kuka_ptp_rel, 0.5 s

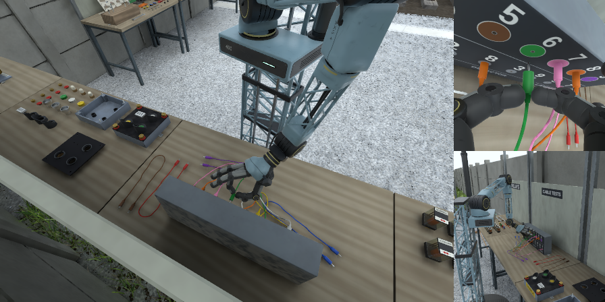R joints -61 65 -6 124 67 -52 52, 528 304 158, 78 -22 -58, 26 -73 63, 6, tips 0 -17 158, 30 93 177, 0 12 161, -30 94 177. Torso joints 821. Camera 781 546 855, -43 -46 -78, -70 71 -3

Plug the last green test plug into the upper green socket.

PTP_REL {A1 0.25, A2 -0.02, A3 0.03, A4 -0.23, A5 0.07, A6 0.12, A7 0.28}
GRIP(0.0)
SET_thumb({thumb_x 0.0, thumb_y -2.0, thumb_z 2.0})
SET_index({index_x 0.0, index_y 3.2, index_z -0.3})
SET_middle({middle_x 0.0, middle_y 4.0, middle_z 3.1})
SET_ring({ring_x 0.0, ring_y 2.0, ring_z -1.2})
